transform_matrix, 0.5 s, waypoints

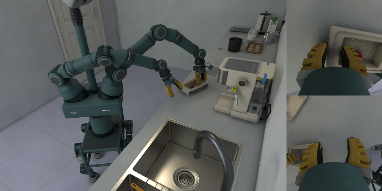R 141 555 877, 27 48 -83, 48 -82 -31, 57. L -36 774 839, 25 9 -96, 50 -86 5, 31. Camera 1173 344 1550, -83 0 -55, 4 100 -7
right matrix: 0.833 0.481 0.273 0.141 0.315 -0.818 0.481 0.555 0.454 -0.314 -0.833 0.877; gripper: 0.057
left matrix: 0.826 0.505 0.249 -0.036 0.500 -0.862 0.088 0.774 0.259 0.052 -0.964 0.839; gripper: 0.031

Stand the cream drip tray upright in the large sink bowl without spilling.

right matrix: 0.833 0.481 0.273 0.139 0.315 -0.818 0.481 0.556 0.454 -0.314 -0.833 0.867; gripper: 0.056
left matrix: 0.826 0.505 0.249 0.047 0.500 -0.862 0.086 0.703 0.258 0.053 -0.965 0.838; gripper: 0.025
